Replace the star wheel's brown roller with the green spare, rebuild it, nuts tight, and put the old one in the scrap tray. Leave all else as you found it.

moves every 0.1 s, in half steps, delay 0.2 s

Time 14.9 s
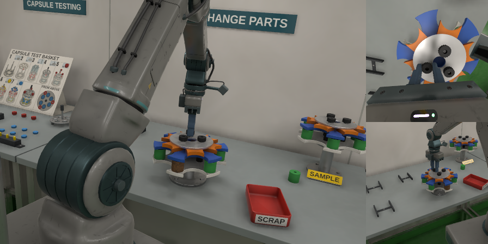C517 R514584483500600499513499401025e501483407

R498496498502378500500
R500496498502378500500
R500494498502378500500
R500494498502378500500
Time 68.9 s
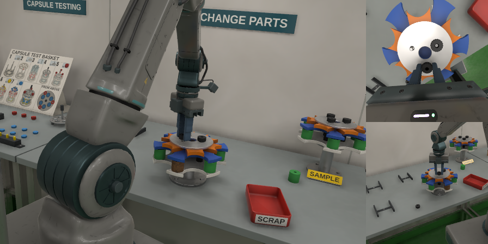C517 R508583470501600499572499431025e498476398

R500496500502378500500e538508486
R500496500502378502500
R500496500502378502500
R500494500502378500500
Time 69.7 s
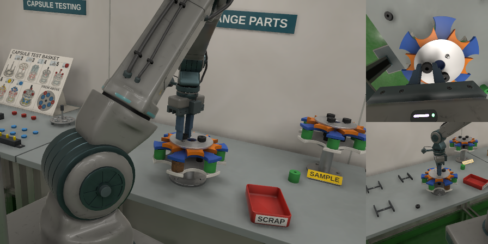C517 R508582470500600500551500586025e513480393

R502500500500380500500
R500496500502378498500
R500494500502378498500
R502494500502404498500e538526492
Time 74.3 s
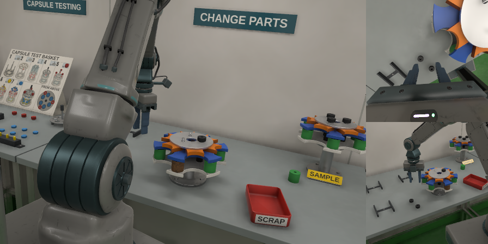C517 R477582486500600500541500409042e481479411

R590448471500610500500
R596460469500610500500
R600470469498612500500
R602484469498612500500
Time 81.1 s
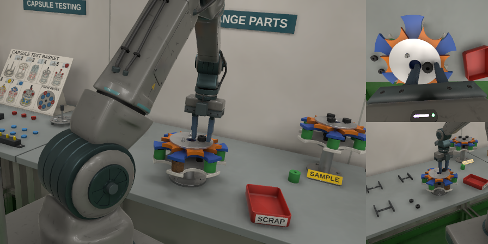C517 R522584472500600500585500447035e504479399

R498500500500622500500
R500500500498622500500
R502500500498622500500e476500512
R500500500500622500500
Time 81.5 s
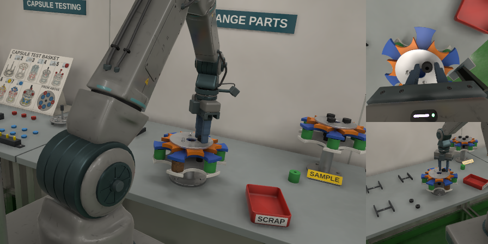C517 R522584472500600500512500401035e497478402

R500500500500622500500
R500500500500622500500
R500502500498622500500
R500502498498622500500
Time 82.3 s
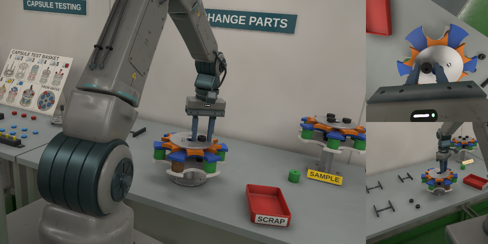C517 R522584472500600500400500496035e486478407

hold
R500498500500498500464
hold
hold
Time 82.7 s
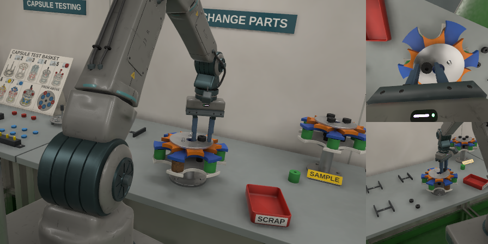C517 R522584472501600500400501498025e486478407

hold
R500500500500492502500e510498496
R500500500500450502500e520498492
R500498500500406500500
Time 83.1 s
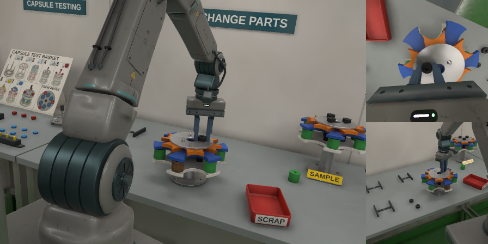C517 R522584472500600500400500496025e486478407

R498498500500384502500
R498498500500378502500
R498498500500376502500
R498498500500378502500
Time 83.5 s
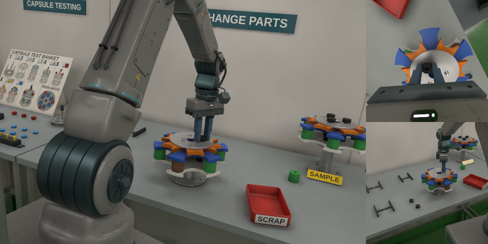C517 R522584472501600500432500427025e491478405

R498498500500378500500
R498498500500378500500
R498496500500378500500e534504484
R498496500500378500500
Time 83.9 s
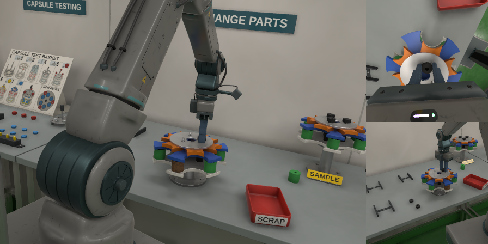C517 R522584472501600500514500401025e497478402

R498496500500376500500
R498496500500376500500
R498496500502378500500
R498494500502378500500
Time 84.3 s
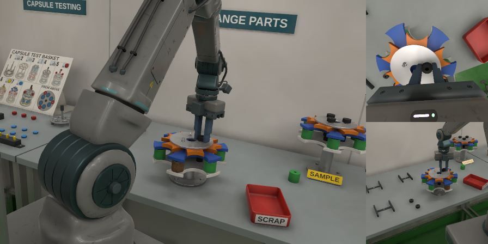C517 R522584472501600500586499450025e504479399

R498494500502378500500
R498494500502378500500
R498494500502378500500e540512484
R498494500502378500500
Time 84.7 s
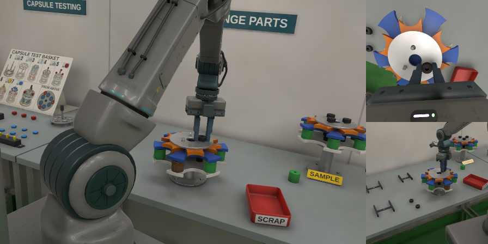C517 R522584471500600500593500536025e510481397

R498492502502378500500
R498492502502378500500
R498492502504378500500
R500492502504378500500
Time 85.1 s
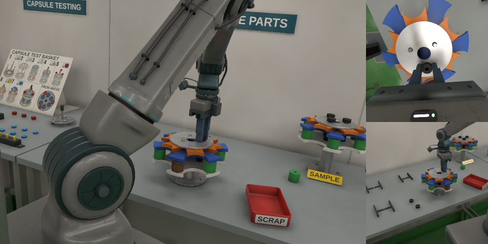C517 R522584471500600499531501595025e519484394

R500490502504378500500
R500490502504386500500e542526482
R500490502504426500500
R500490502504472500511
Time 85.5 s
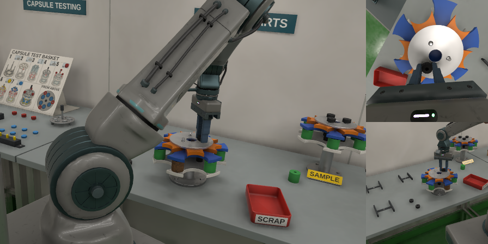C517 R522584471500600499455501589025e525488392

hold
hold
hold
R500502500500508500500
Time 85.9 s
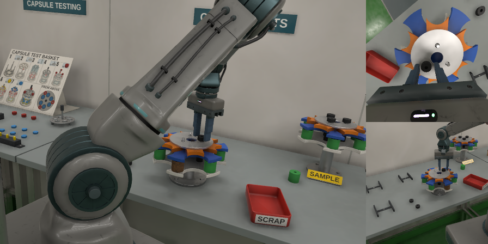C517 R522583472500600500436500577036e528490391

R498502498498550502500
R498502498498596502500
R500502500498618500500
R500500500500622500500
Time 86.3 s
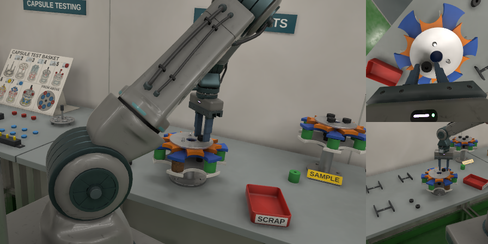C517 R522583471500600500467500594036e525488392

R500500500500622502500e464480510
R500500500498622502500
R500502500498622502500
R498500500498622500500
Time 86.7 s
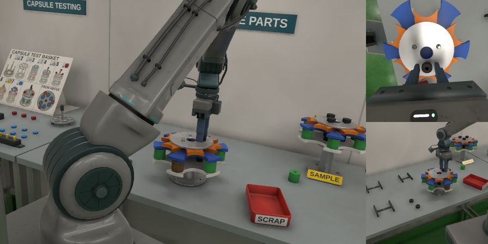C517 R522583472500600500553500585036e516483394

R500500498498622500500
R500500500500622500500
R500500500500622500500e472492510
R500500500498622500500
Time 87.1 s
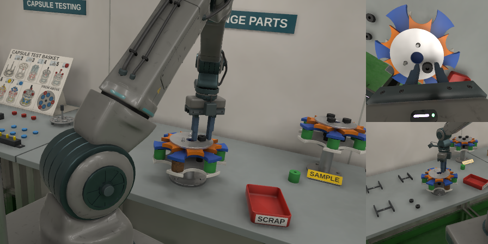C517 R522583472500600500599500512036e508480397

R502502498498622502500
R500500500500622500500
R500500500500622500500
R500500500500622500500
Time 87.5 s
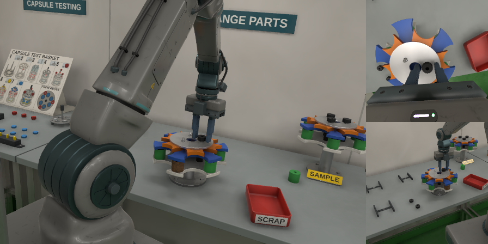C517 R522583472500600500571500430036e502479400

R500502500500622500500
R500500498500622500500
R500500498500622500500e478498510
R500500500500622502500
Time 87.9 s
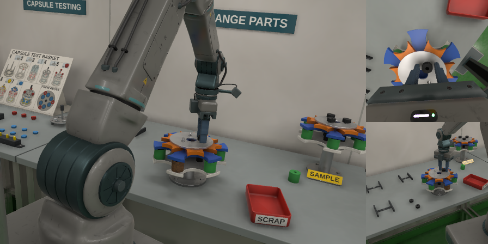C517 R522583472500600500490500401036e495478403

R500502500500622502500
R500500500498622500500
R500500500498622500500
R500500500500614500500
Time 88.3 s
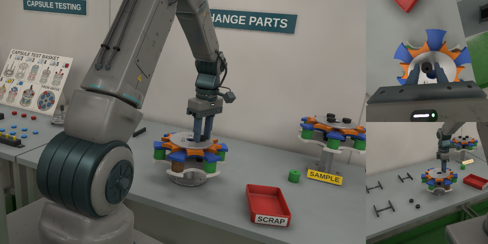C517 R522583472500600500422500437036e492478404

R500500500500572500500
R500500500500528500500
hold
hold
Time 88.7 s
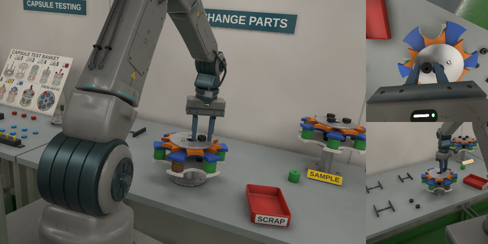C517 R522583472500600500400500498036e486478407

R500500498500498500464
hold
R500498500500500500500
hold
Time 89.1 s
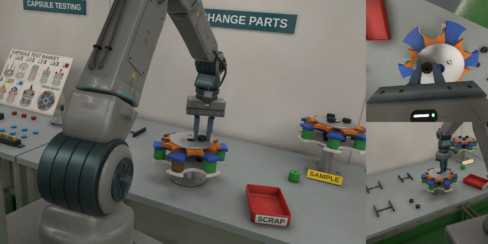C517 R522583472500600500400500498025e486478407

R500498500500492500500
R498498500500450500500
R498498500500404500500
R498498500500382500500
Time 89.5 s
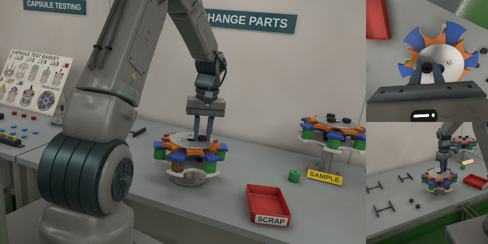C517 R522583472500600500401500483025e487478407

R498498500500378500500e532498484
R498498500502378500500
R498498500502378500500
R498496500502378500500
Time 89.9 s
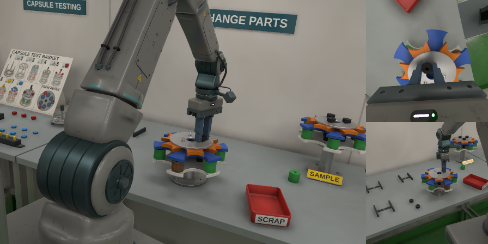C517 R522584472500600500449500414025e493478404

R498496500502378500500
R498496500502376500500
R498496500502376500500
R498496500502378500500
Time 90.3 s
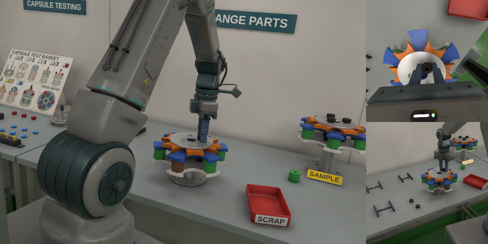C517 R522584472500600499536499407025e499478401

R498496500502378500500
R498494500502378500500e536506482
R498494500502378500500
R498494500502378500500
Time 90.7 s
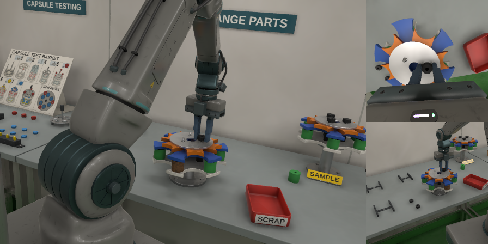C517 R522584472501600500595499470025e505479399

R498494500502378500500
R498494500502378500500
R498492500502376500500
R498492500502376500500
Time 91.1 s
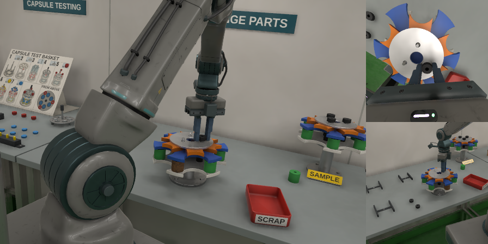C517 R522584471500600500583500555025e512481396

R498492502502378500500e542518484
R498492502502378500500e544522484
R500490502502378500500e542522482
R500490502504378498500e540522484
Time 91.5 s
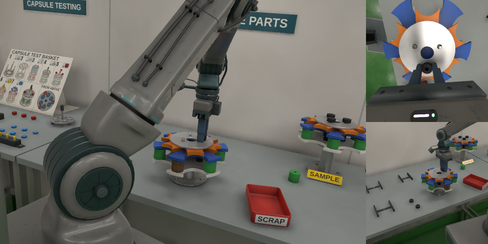C517 R522584471500600499509501600025e521485393

R500490502504386500500
R500490502502428500500
R500490502502472500511
hold
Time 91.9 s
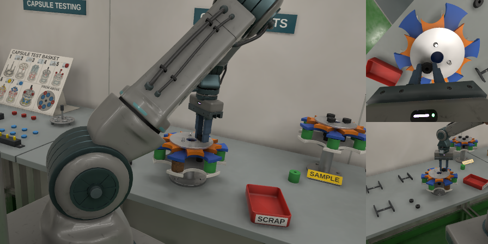C517 R522584471500600499441501580025e527490391

hold
hold
R500502500500510500500
R500502498500550500500
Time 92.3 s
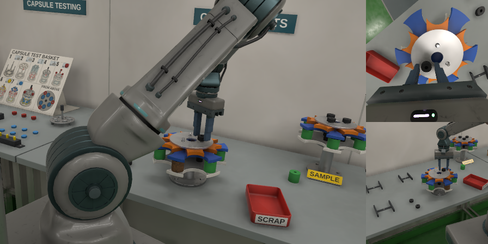C517 R522583472500600500436500577036e528490391

R498502498500594502500
R498502500498618502500
R500500500498622502500
R500500500498622500500
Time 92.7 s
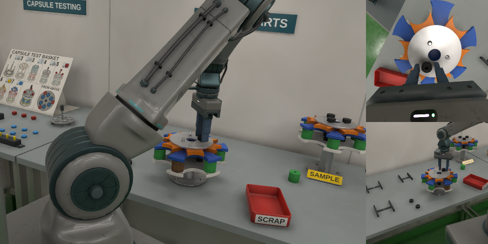C517 R522583471500600500488500599036e522486392

R500500500498622500500e464482512
R500500500500622500500
R500500500500622500500
R500500498498622502500
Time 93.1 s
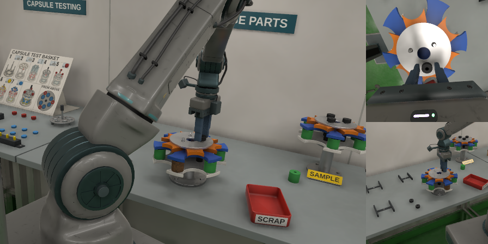C517 R522583472500600500570500571036e514482395

R500502500498622502500
R502502500498622500500
R498500500500622500500e470492510
R498500500500622500500
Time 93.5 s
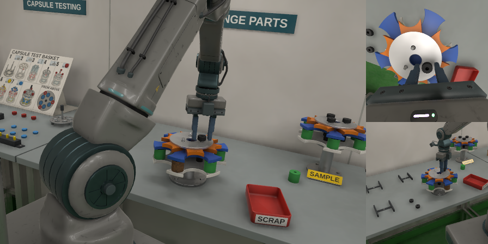C517 R522583472500600500599500490036e506479398

R502500498500622500500
R500500500498622500500
R498500500498622502500
R500500500500622500500
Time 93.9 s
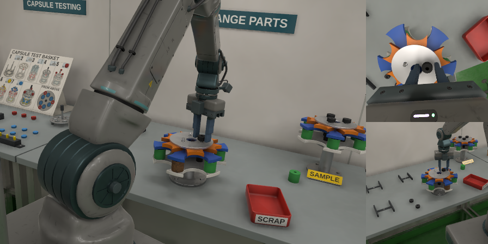C517 R522583472500600500554500416036e500478401

R502500498500622500500
R500500498500622500500e478498508
R500500500500622500500
R500502500500622500500
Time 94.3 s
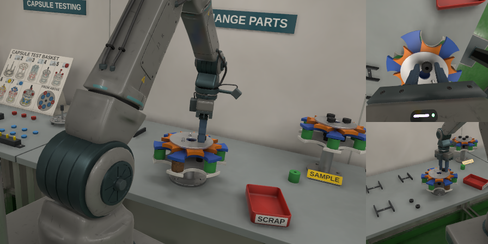C517 R522583472500600500468500405036e494477403

R500500500500622500500
R500500500498624500500
R500500500498614500500
R500502500500572500500
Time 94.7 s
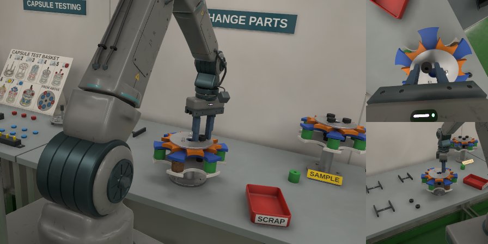C517 R522583472500600500406500466036e488478406

R500500500500528500500
hold
hold
R500500500500498500464
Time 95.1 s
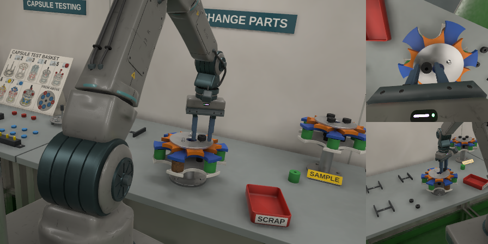C517 R522583472500600500400500498036e486478407

hold
R500500498500500500500
hold
R500500498500492500500
R500500498500450500500
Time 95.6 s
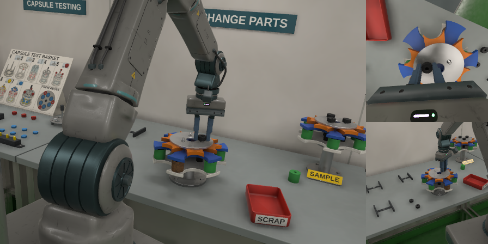C517 R522583472500600500400500498025e486478407

R498500498500404500500
R498498500502382500500e532498484
R498498500502378500500
R500498500502376500500
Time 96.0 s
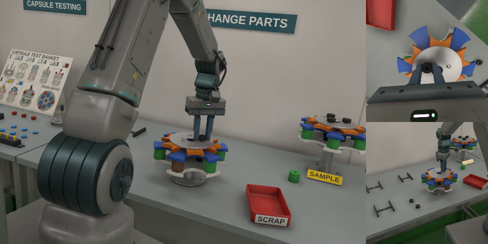C517 R522583472500600500407500464025e488478406

R500498500502376500500
R500498500502378500500
R500498500502378500500
R500496500502378500500
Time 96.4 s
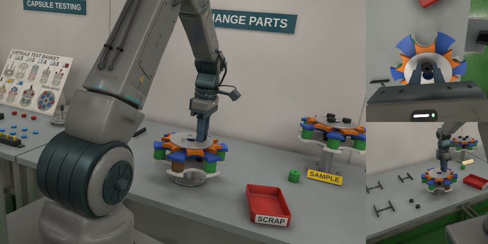C517 R522583472500600500470500405025e494478403

R498496500502378500500
R498496500502378500500
R498496502502378502500e536506484
R498496502502376502500
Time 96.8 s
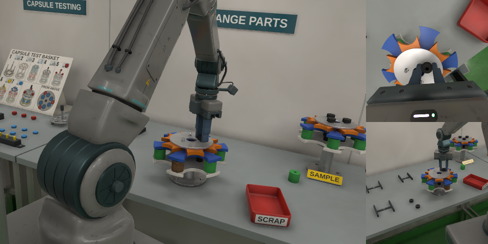C517 R522583471501600500565499424025e501478400

R498496502502376500500
R498494502502378500500
R498494502502378500500
R498494502502378500500
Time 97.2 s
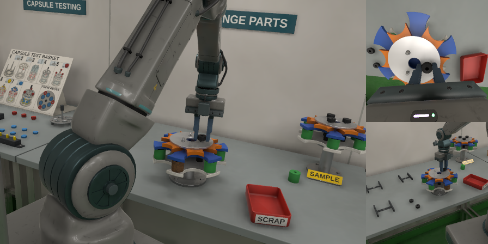C517 R522583471501600499600499503025e508480397

R498494502502378500500e542514482
R498492502502378500500
R498492502502378500500
R498492502502378500500
